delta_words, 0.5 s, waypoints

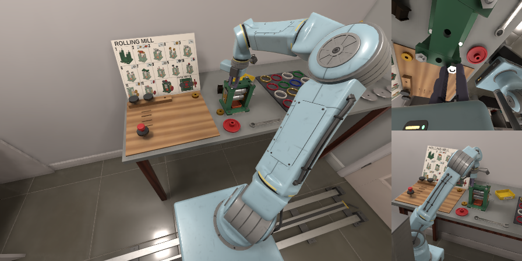R 174 391 580, 0 100 -1, 77 0 -64, 16. Base. Camera 557, 0 78 63, 100 0 0

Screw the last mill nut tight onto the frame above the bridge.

R left 8 down 1 near 3 cw 59 close 16
